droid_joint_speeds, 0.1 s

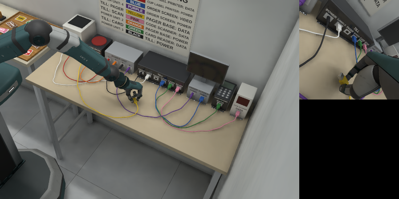R joints -41 59 80 3 -16, 578 452 887, 14 -10 -98, 59 81 0, 4, tips 16 33 124, 15 61 126, 7 44 65. Torso joints 711. Base. Camera 1048 -478 2039, -26 62 -74, 89 45 6

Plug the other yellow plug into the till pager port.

[0.00, 0.13, -0.07, -0.06, 0.00, 1.00, 0.000, 0.000, 0.000, 0.000, 0.000, 0.000, 0.000, -0.001, 0.018, 0.000, 0.000, 0.000, 0.00]
